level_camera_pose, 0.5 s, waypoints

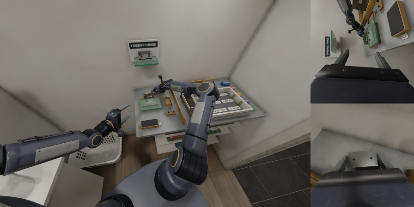R 12 637 751, -40 71 58, 82 0 57, 90. L -165 482 371, 45 28 85, -14 96 -25, 80. Base. Head -29 48. Camera 654, 0 74 67, 100 0 0
R503659438460571558582500557090 L459620343545528585486596475080 B500500500 E500500

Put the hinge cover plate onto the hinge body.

R506651435461571559584500555080
